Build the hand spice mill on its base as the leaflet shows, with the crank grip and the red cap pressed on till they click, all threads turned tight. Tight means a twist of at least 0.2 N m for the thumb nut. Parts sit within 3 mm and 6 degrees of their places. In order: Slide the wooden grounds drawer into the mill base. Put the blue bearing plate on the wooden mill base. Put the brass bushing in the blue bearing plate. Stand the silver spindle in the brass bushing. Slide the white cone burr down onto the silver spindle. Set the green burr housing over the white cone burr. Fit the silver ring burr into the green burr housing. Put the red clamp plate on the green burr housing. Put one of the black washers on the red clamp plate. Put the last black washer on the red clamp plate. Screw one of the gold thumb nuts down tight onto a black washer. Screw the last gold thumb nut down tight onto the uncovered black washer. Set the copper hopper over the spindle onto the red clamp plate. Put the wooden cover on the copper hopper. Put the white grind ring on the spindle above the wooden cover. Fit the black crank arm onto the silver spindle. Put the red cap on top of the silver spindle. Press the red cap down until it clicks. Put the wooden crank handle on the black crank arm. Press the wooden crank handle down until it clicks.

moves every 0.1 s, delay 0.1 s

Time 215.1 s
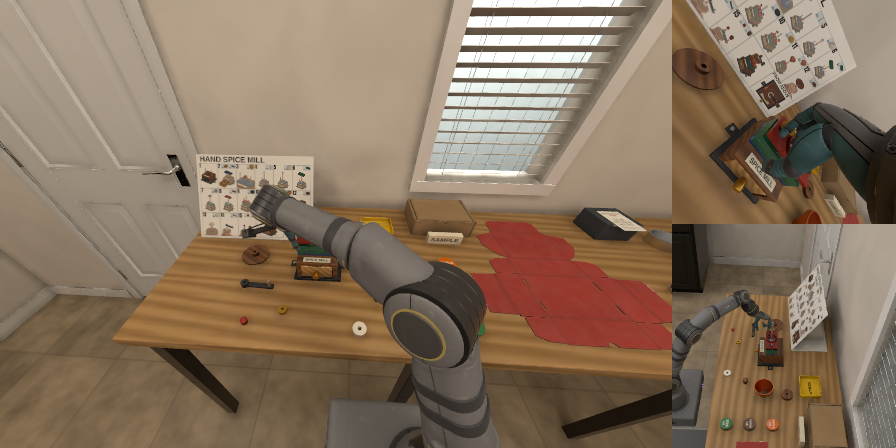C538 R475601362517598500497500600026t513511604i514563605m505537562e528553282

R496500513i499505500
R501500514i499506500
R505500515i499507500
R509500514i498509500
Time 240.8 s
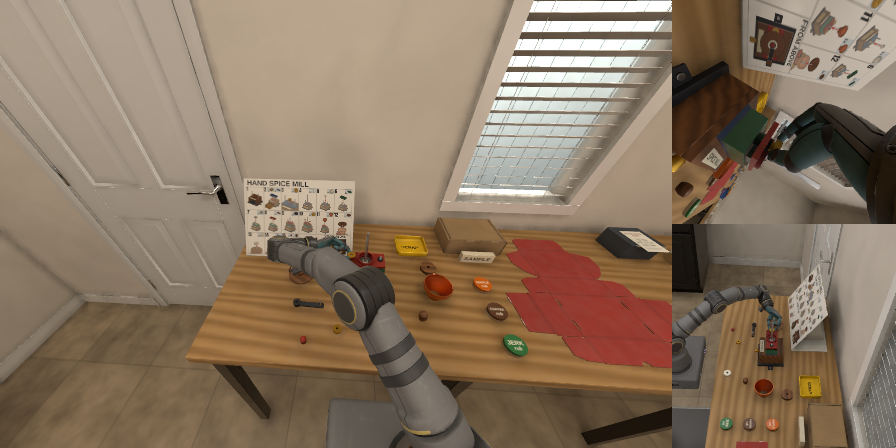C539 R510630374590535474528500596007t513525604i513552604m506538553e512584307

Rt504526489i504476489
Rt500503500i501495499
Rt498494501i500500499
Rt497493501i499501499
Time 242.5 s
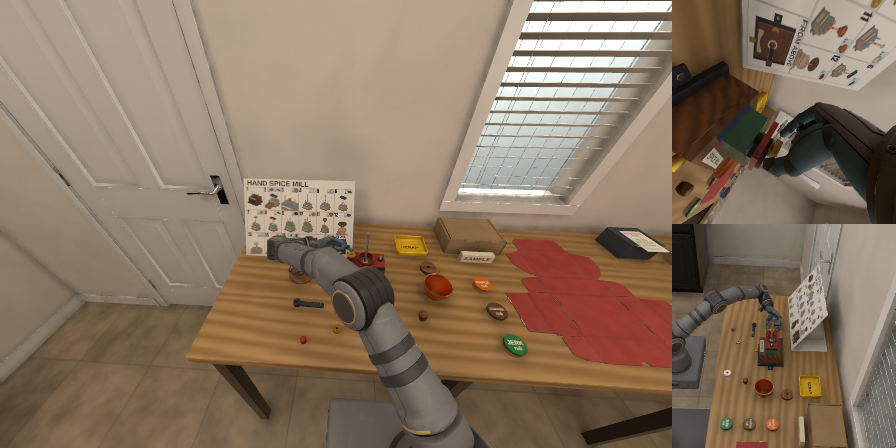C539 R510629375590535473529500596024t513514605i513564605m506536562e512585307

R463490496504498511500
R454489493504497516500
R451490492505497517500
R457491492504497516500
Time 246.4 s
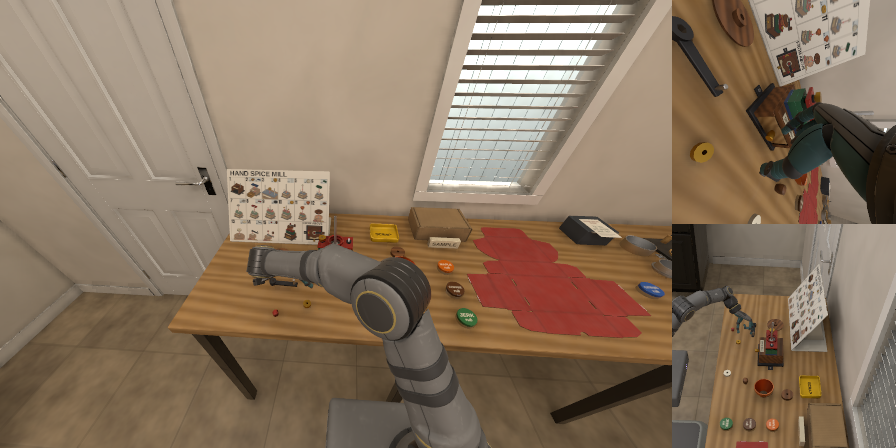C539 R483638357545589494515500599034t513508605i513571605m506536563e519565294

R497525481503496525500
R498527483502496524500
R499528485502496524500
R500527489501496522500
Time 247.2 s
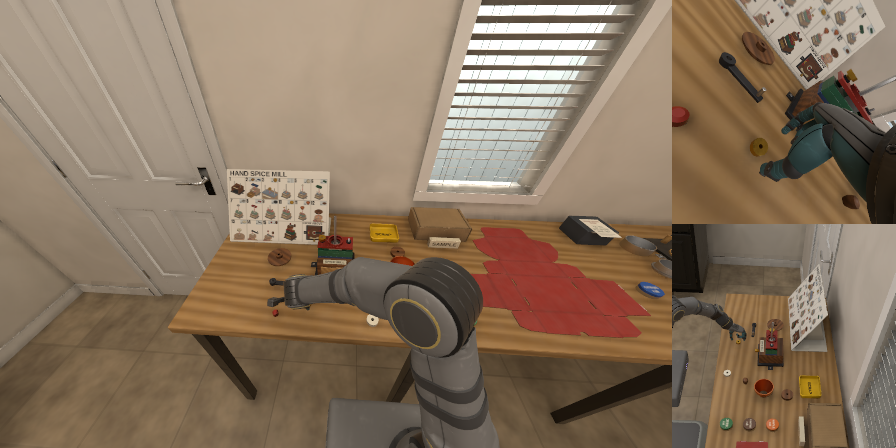C539 R480653350502600500507500600034t513507605i513571605m506536563e529557286

hold
hold
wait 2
R498504501t500506500i500494500
R495509501501500500500
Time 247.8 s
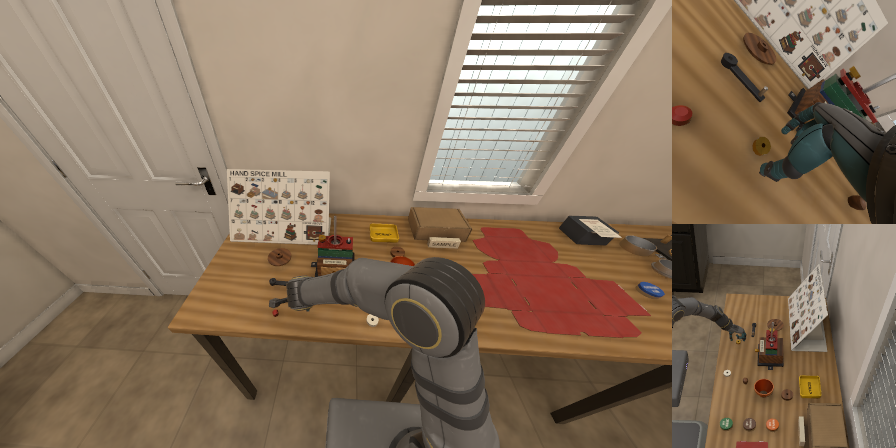C539 R480654349500600500506500600033t513508605i513571605m506536563e529557286

R493513501
R494515501t500504500i500495500
R495513501t500504500i500495500
R498511501500500501500t500504500e498506509
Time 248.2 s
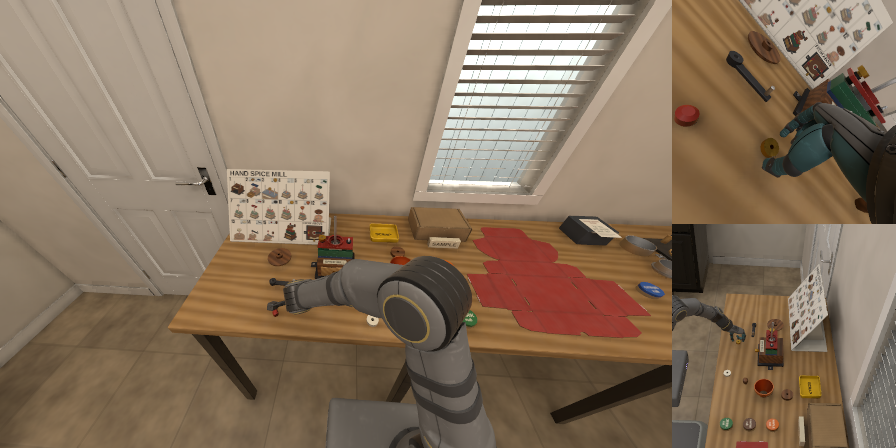C539 R478657350500600500506500600024t513514605i513563605m506536563e527558288

R499507501t500504500i500496500
R501505500t500505500i500496500
Rt500505500i500496500
Rt500505500i500496500
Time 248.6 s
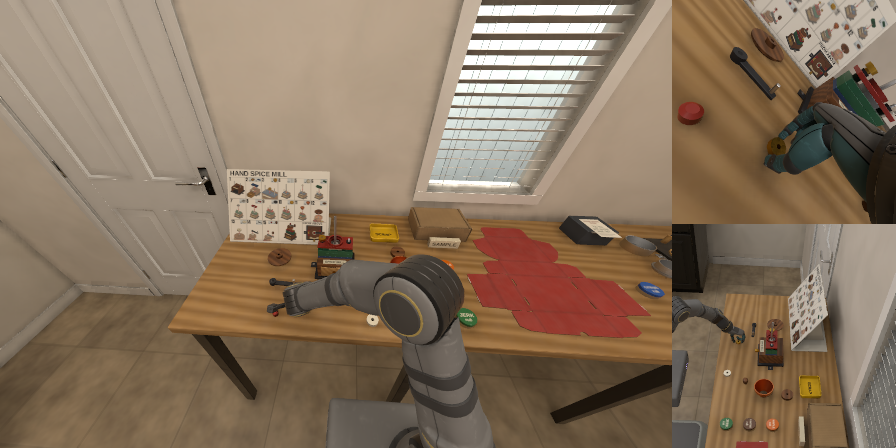C539 R477660350500600500506500600016t513519605i513558605m506536562e526560290

Rt500505500i500496500
Rt500505500i500496500
Rt499503499i500497499
Rt500507498i501493498m500500498
Rt500508497i501492497m500500497
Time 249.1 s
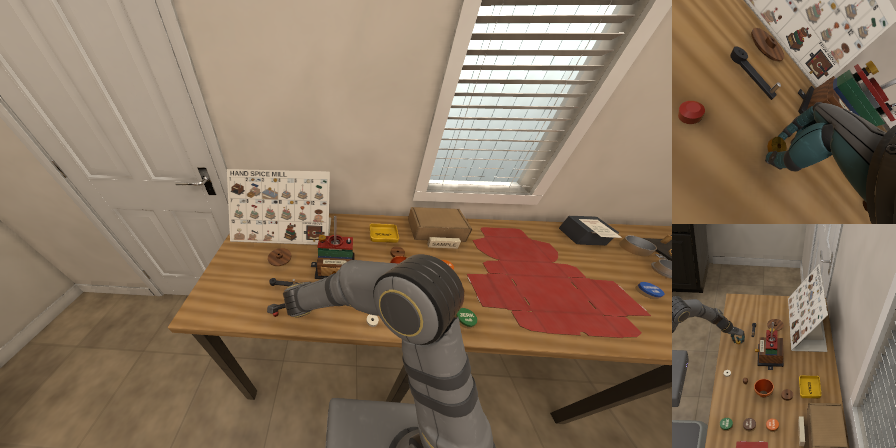C539 R477660350500600500506500600011t513522605i513556606m506536562e526560290

Rt501510498i501491498
Rm500500497
Rt501509498
R500498500m500500497
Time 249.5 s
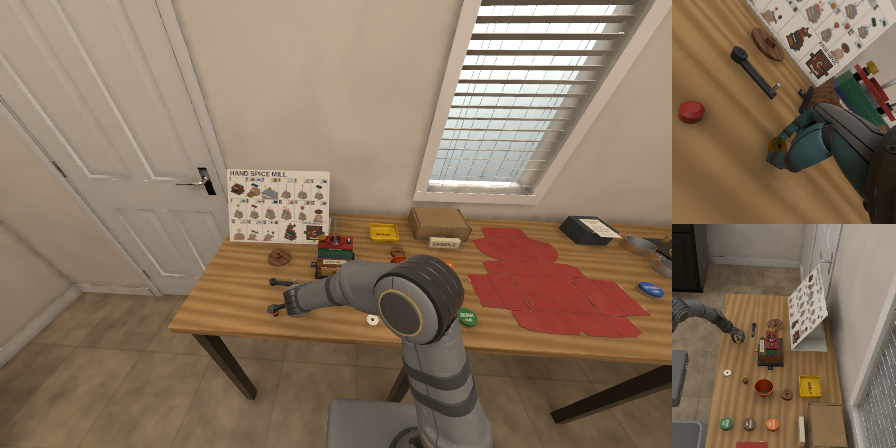C539 R477660350500600500506500600010t513523605i513555605m506537559e526560290

R500494497
R501487492
R505479481500499500500m500500497
R511471472500498500500
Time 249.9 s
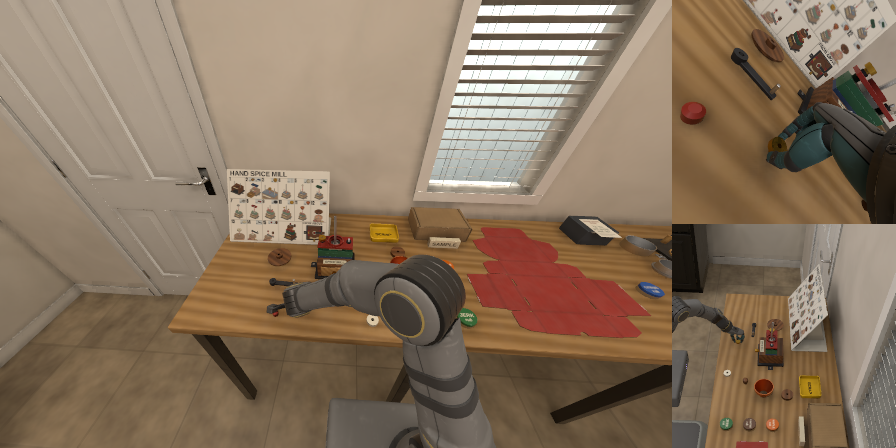C539 R477659349500600500506500600010t513523605i512555605m506537557e527559289

R521461477500497500500
R531453490500497500500m500501498
R539449509500497500500
R542450524500496500500
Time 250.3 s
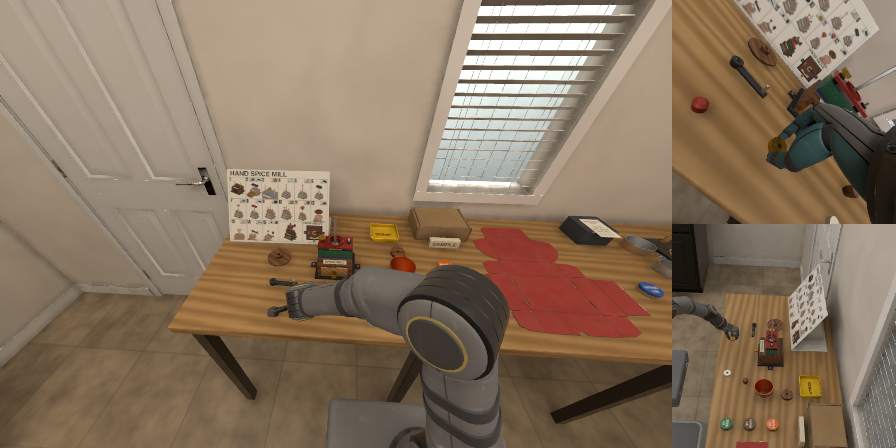C539 R482649343499600501504499600010t513523605i512555605m506537554e532553278

R542453536500496500500
R541457544500496500500
R539461550500496500500
R538465555500496500500
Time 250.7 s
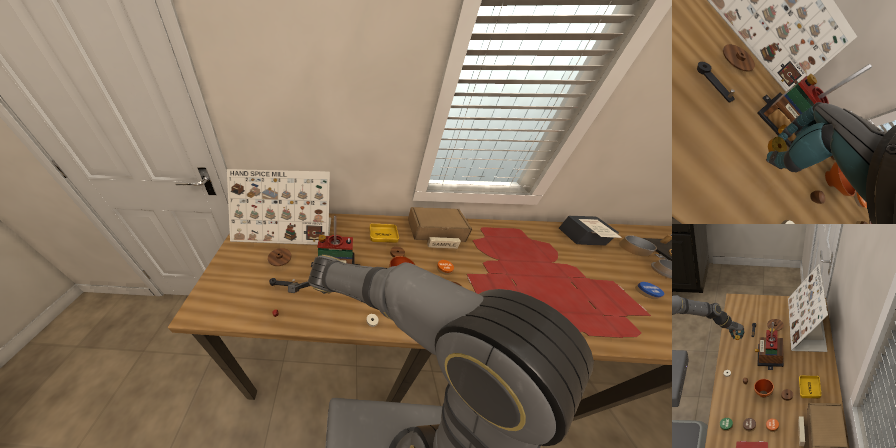C539 R494635351499600500500500600011t513523605i512555605m506538553e537549269

R536470559501496500500
R534475562501496499500
R530481564501496499500
R526487564
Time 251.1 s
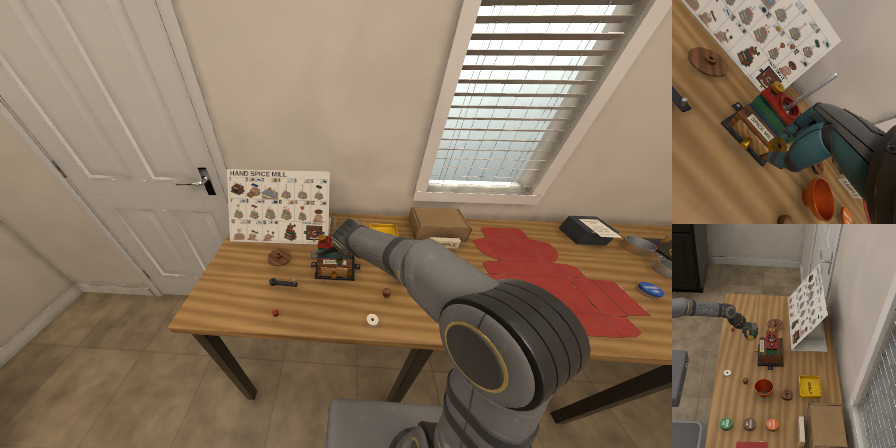C539 R504625368499600500496500600011t513523605i512555605m506538553e540551275

R520495559500497500500
R514500550
R508503534501498500500
hold
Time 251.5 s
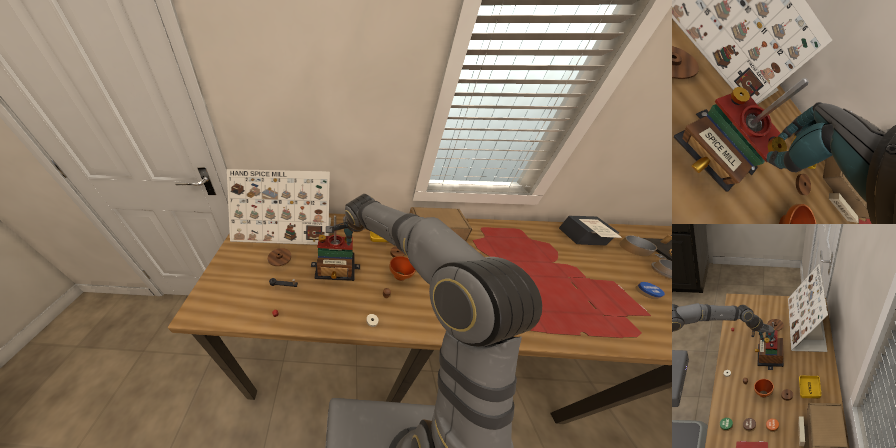C539 R511622386500600500493500600011t513523605i512555605m506538553e543557289

hold
hold
R501499501
hold
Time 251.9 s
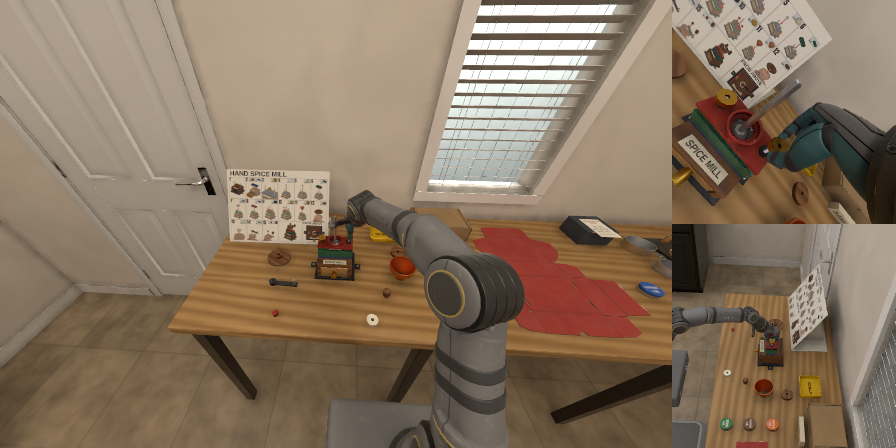C539 R512623390500600501492499600011t513523605i512555605m506538553e543559292

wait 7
R501501499500500501500
R500503498501500502500
R500505498
R500506499501500502500
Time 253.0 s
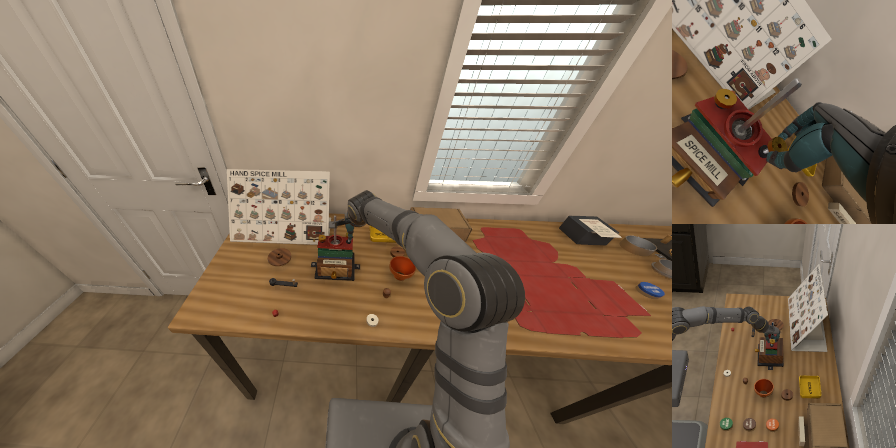C539 R512623390499600501492499600011t513523605i512555605m506538553e544559292

R500505500
R501506500
R501506500
R501507500
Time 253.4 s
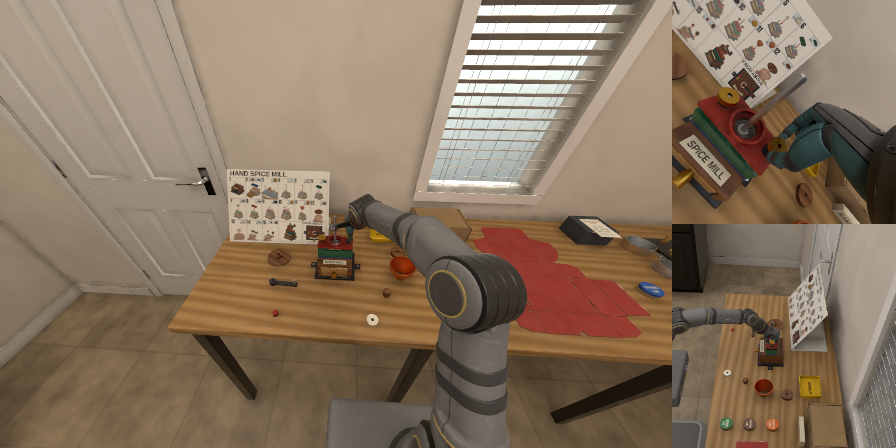C539 R512625390498600502492498600011t513523605i512555605m506538553e544559292

hold
hold
hold
hold
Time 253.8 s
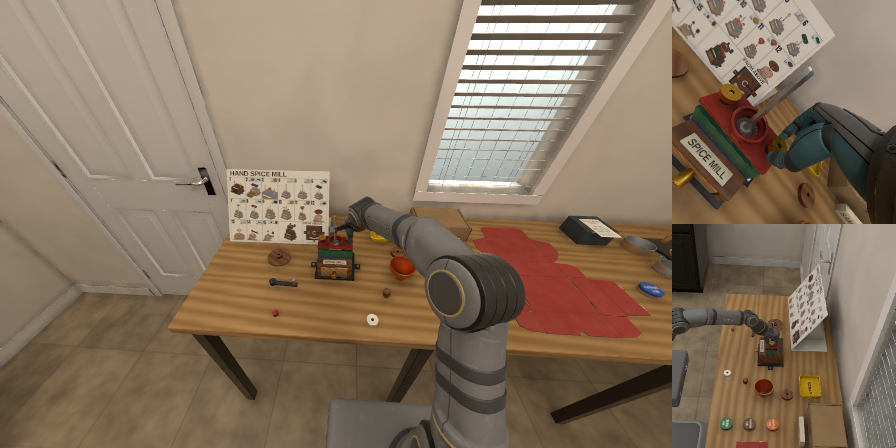C539 R512626390497600502492498600011t513523604i512555605m506538553e544559292

hold
R501500497t500505499i501495499
R501499494499500499500t500501500i500499500
R501499491498500498500t500499500i500501500
R502498489498500497500t500497500i500500499
R506498489t500496500i500499499
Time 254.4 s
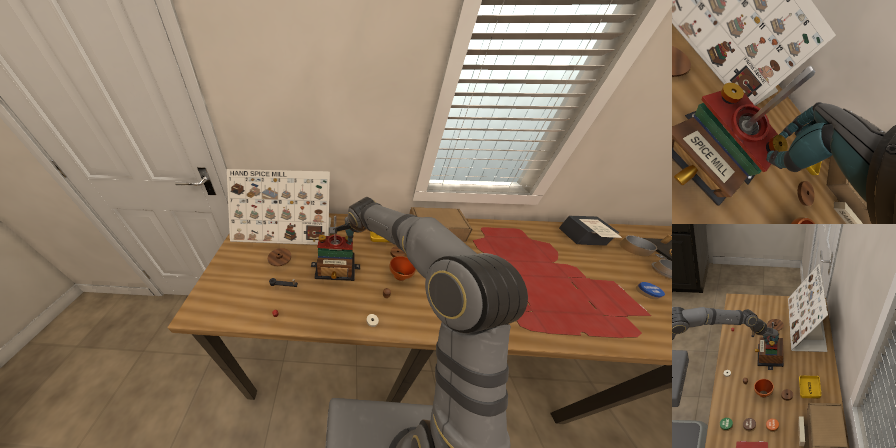C539 R512626389498600501492499600013t513523604i512561606m506538553e544559291

R509499489t500496500i500498499
R512499489t500492500i501500499m500499503
R512499488t500491500i501500499m500499506
R509499486i502498499m500498506
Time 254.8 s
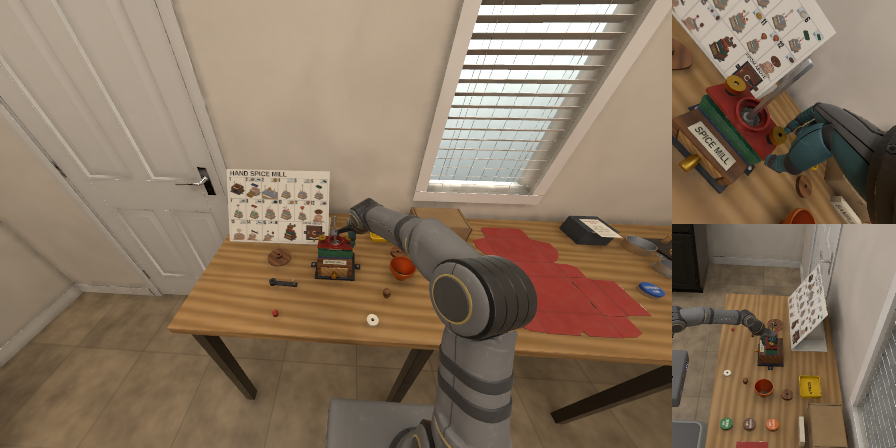C539 R513629386500600500492500600024t513517604i512570605m506537554e542560289

R505500485m499500505
R500500485t500498500i502494500m499500504
R496499486i502492500
R491499488i502491501
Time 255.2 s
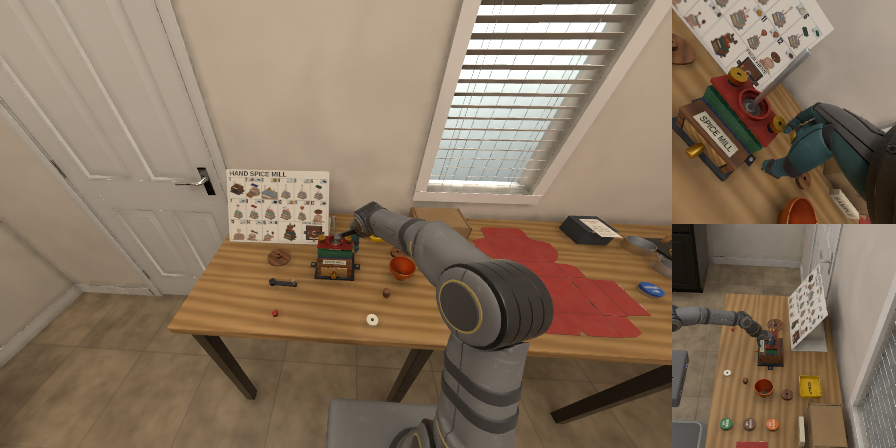C539 R515629382500600500493500600030t513512604i512573604m505536561e542558285

R488499490i502491501
R485500495i503494501
R485500500
R488500505i501501500m500500501
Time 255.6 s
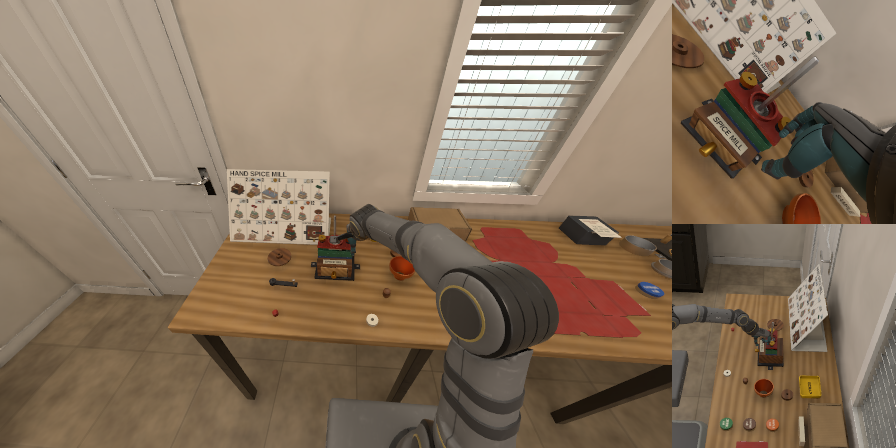C539 R512626380500600500492500600026t513511604i514563606m505536562e543554284

R490500508i499504500
R493500511i498505500
R496500513i498507500
R501500514i498507500
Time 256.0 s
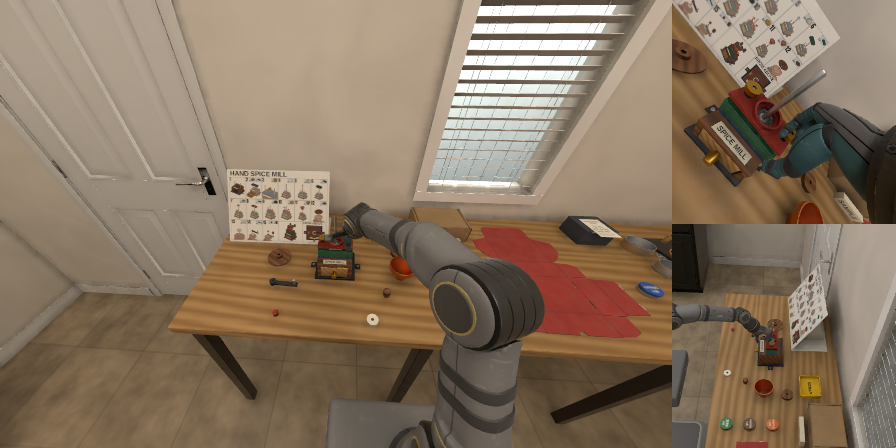C539 R509626382500600500492500600025t513511604i514562605m505536562e542555286

R506500514i498509500
R510500513i498510500
R514500510
R517500506i497507499e509502503
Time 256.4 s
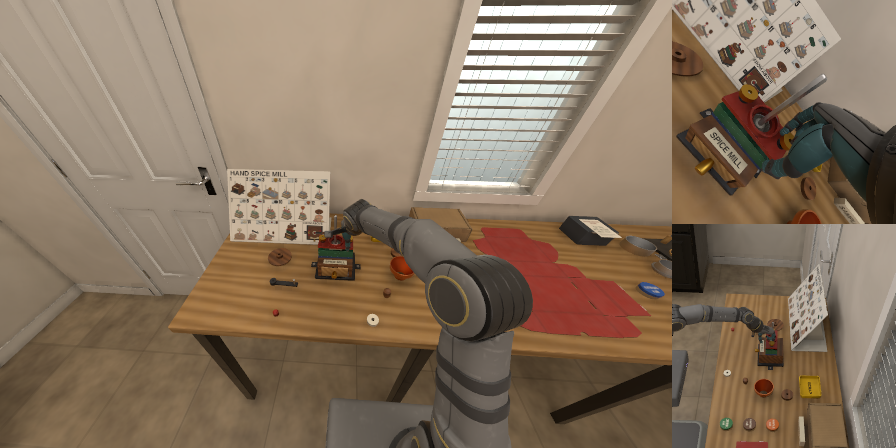C539 R507628390500600500492500600029t513511604i514569606m505536563e539559293

R516500501
R514500496i499499500
R511499492i501496500
R508499489i501494501
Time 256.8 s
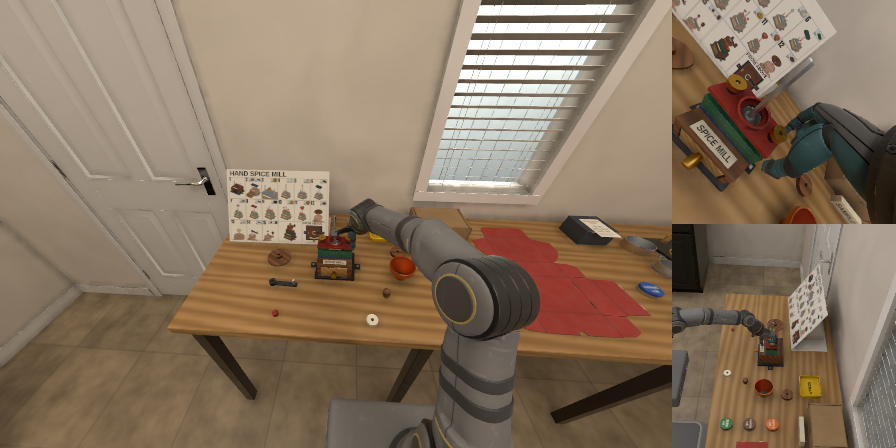C539 R514626386500600500492500600032t513511604i511574605m505536563e544557289

R505500487i502493501
R501500486i502493501
R497500486i502491500
R492500487i502490500
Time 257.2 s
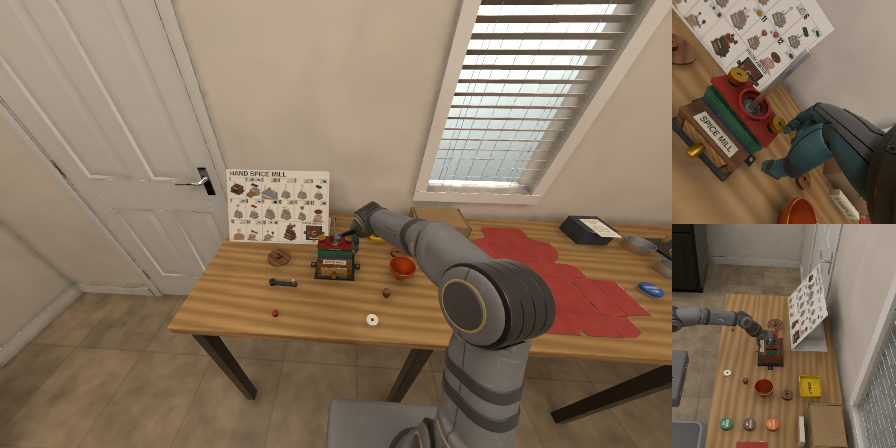C539 R515629382500600501493500600031t513511604i511572605m505536563e543558286

R488500490i502491500
R485500495i502495500
R486500500i502498500
R488500505i501502500
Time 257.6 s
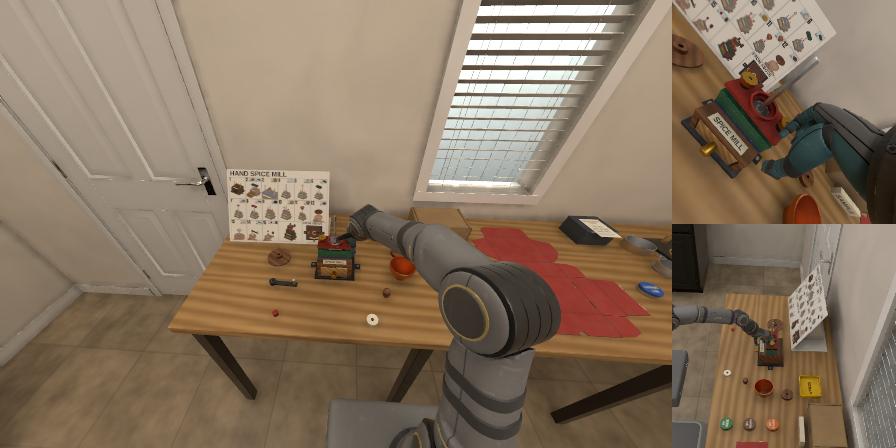C539 R513626380500600500492500600026t513511604i513563605m505536562e544554284

R490500508i499504500
R493500511i499506500
R496500513i499507500
R502500514i499507500
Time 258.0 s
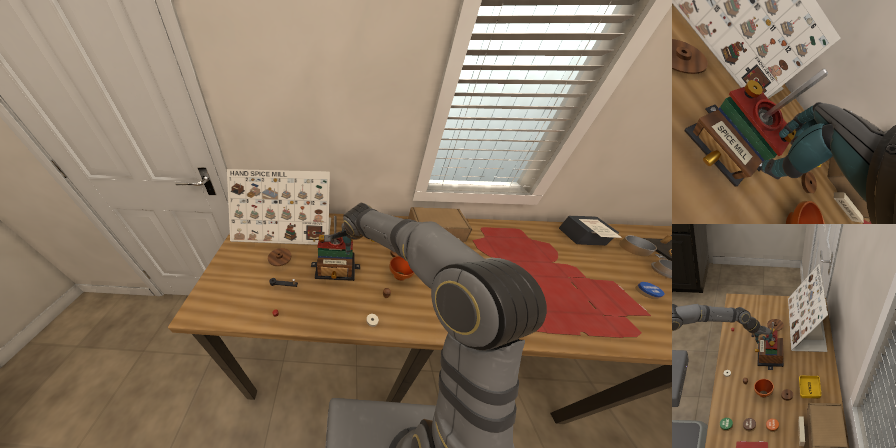C539 R509626382500600500492500600026t513511604i513563605m505536563e543555286

R506500515i498508500
R510500513i498509500
R514500510i498509500
R517500506
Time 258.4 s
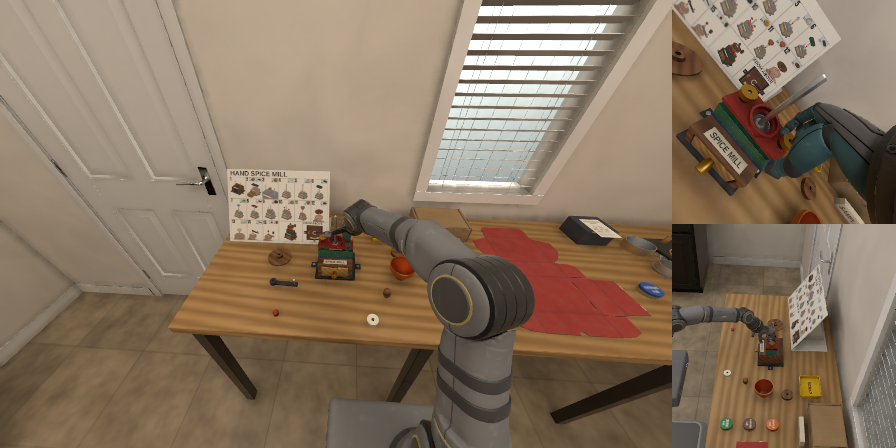C539 R507628390500600500492500600029t513511604i514569605m505536563e539559293

R517500501i498502500
R514499496i498498500
R511499493i499497500
R508500493i500495500
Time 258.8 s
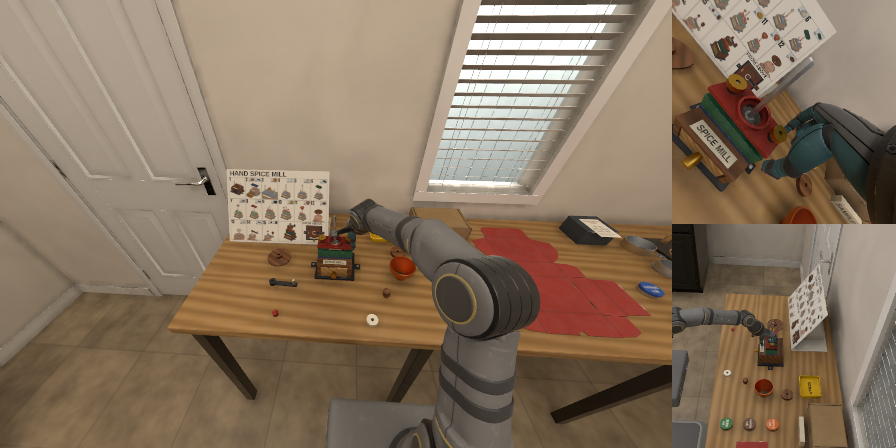C539 R514626386500600500492500600031t513511604i511574605m505536563e545557289

Ri501495500
Ri501494500
hold
Ri502493501
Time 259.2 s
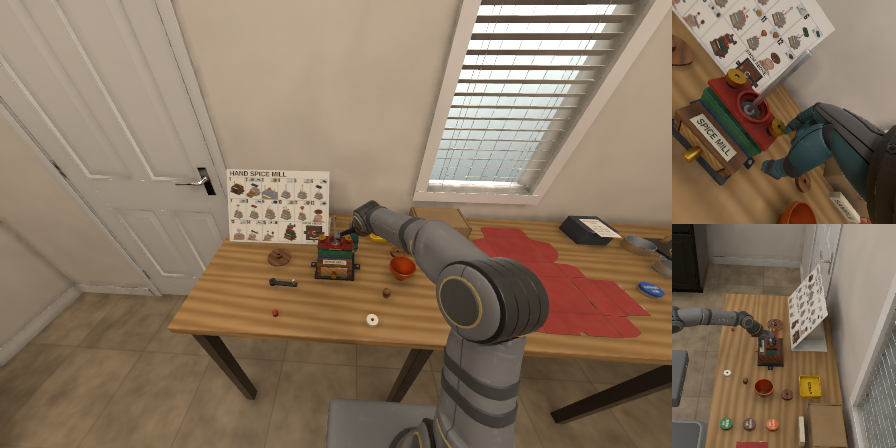C539 R516626384500600500492500600031t513511604i511572605m505536563e545556287

Ri502493501
Ri502492500
Ri502492500
Ri502492500
